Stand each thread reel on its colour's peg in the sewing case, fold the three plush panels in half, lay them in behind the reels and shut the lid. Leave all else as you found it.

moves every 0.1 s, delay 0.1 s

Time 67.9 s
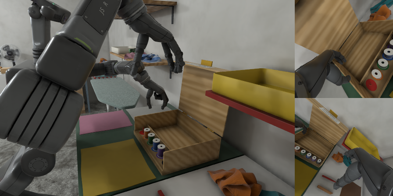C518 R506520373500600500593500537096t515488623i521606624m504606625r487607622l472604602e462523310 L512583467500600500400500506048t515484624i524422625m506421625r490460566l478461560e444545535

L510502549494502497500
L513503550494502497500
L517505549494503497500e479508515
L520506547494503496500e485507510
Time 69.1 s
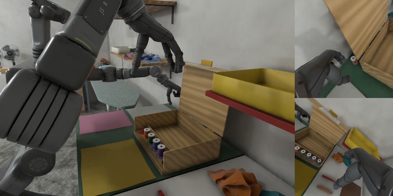C518 R506520373500600500593500537096t515488623i521606624m504606625r487607622l472604602e462523310 L545593505508597477402512513048t515484624i524422625m506421625r490460566l478461560e440556538

L532522481
L526521478
L518518479
L511513484
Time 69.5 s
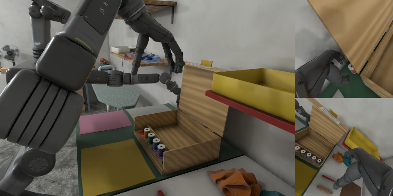C518 R506520373500600500593500537096t515488623i521606624m504606625r487607622l472604602e462523310 L558602497509596474402513513048t515484624i524422625m506421625r490460566l478461560e451559522

L504506492
hold
hold
hold
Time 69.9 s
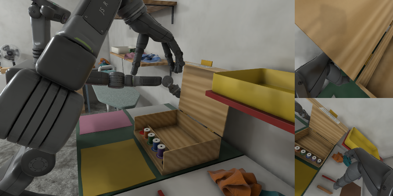C518 R506520373500600500593500537096t515488623i521606624m504606625r487607622l472604602e462523310 L560605493510596475402513513048t515484624i524422625m506421625r490460566l478461560e454560516

hold
L499499500
L499501500500500499500
L499503499
L499505499
L499505499
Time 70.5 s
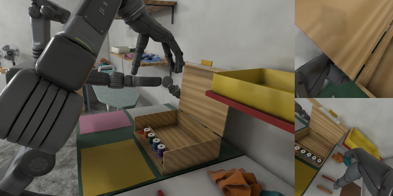C518 R506520373500600500593500537096t515488623i521606624m504606625r487607622l472604602e462523310 L560606493510596475402514513048t515484624i524422625m506421625r490460566l478461560e454561516

L499505499
L500504499
L500504499
L499505499
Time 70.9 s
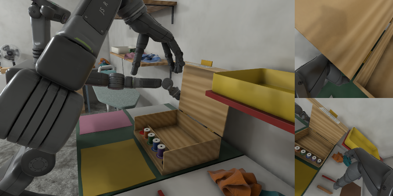C518 R506520373500600500593500537096t515488623i521606624m504606625r487607622l472604602e462523310 L560608493510596475402514513048t515484624i524422625m506421625r490460566l478461560e454562515

L499505499
L499505499
L499505499499500500500
L499505499
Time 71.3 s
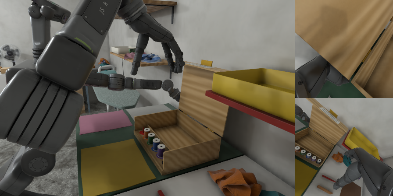C518 R506520373500600500593500537096t515488623i521606624m504606625r487607622l472604602e462523310 L561610492510596475402514513048t515484624i524422625m506421625r490460566l478461560e454563514

L499504499
L499503499
L499502500
hold
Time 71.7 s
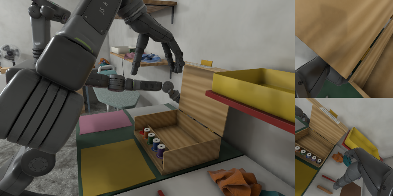C518 R506520373500600500593500537096t515488623i521606624m504606625r487607622l472604602e462523310 L561613492510596474402514513048t515484624i524422625m506421625r490460566l478461560e455564512

hold
Lt500499500i500501500m500501500
Lt500495500i500505500m500505500
hold
Lt500495500i500505500m500505500
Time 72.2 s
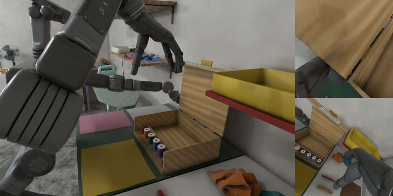C518 R506520373500600500593500537096t515488623i521606624m504606625r487607622l472604602e462523310 L561613492510596474402514513042t515482625i524425625m506424625r490460566l478461560e455564512

Lt500496500i500505500m500505500
Lt500496500i500505500m500505500
Lt500496500i500505500m500505500
Lt500495500i500505500m500505500
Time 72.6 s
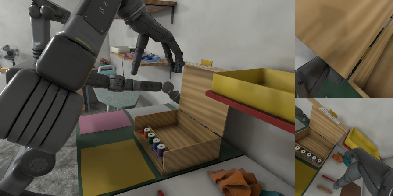C518 R506520373500600500593500537096t515488623i521606624m504606625r487607622l472604602e462523310 L561613492510596474402514513031t515477625i524431625m506431625r490460566l478461560e455564512

Lt500495500i500505500m500505500
Lt500499500i500501500m501500500
Lt501495498i499502499m500502499l500500499
Lt501490497i499504498m500504498r500500497l500500497
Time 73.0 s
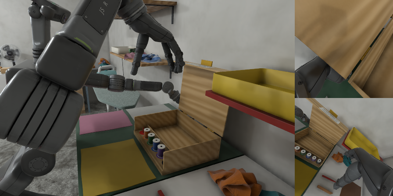C518 R506520373500600500593500537096t515488623i521606624m504606625r487607622l472604602e462523310 L561613492510596474402514513027t515475625i524434626m506433626r490460566l478461560e455564512

Lt501487497i499505499m500505498l501500497
Lt501489498i499505499m500505498r500500497
Lr500500497l501499498
Li499506498l501499498
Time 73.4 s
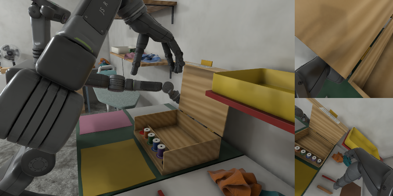C518 R506520373500600500593500537096t515488623i521606624m504606625r487607622l472604602e462523310 L561613492510596474402514513025t515473624i524434625m506434625r490460563l479461557e455564512

Lr500500497l500500498
Lr500500497l500500498
hold
Lt501489497i499505499r500499497l500499498
hold
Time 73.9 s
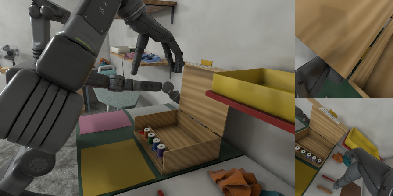C518 R506520373500600500593500537096t515488623i521606624m504606625r487607622l472604602e462523310 L561613492510596474402514513025t515474624i524435625m506434625r490460559l479460553e455564512

hold
Lr500499499l500499499
hold
hold
Lr499498499
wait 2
L496493504
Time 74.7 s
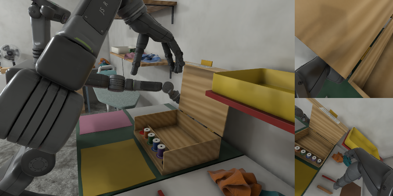C518 R506520373500600500593500537096t515488623i521606624m504606625r487607622l472604602e462523310 L561613492510596474402514513025t515474624i524434625m506434625r490457556l478458551e455564512

L493487509e493493516
L487484519e487494527
L481486524e482498531
L477491525e479502532
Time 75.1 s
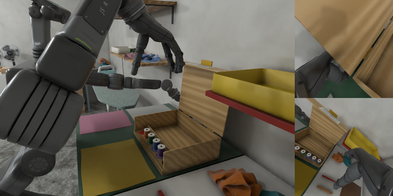C518 R506520373500600500593500537096t515488623i521606624m504606625r487607622l472604602e462523310 L559610494510596474402514513025t515474624i524434625m506434625r490457556l478458551e452563518

L475494520
L470497513500500500500
L465497507
L463498501
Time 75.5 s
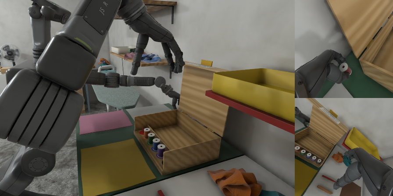C518 R506520373500600500593500537096t515488623i521606624m504606625r487607622l472604602e462524310 L549607504511596474402514513025t515474624i524434625m506434625r490457556l478458551e443564532

L464498496
L466500491
L468500489t500490498i500505499
L469501487e479499514
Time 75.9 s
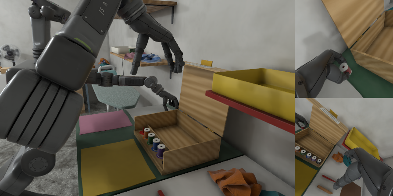C518 R506520373500600500593500537096t515488623i521606624m504606625r487607622l472604602e462524310 L535607503511596475402515512025t515474624i524434625m506434625r490457556l478458551e432565543

L469502487e480499513
L469502486e480501512
L468504486e480504510
L468504486e480503509
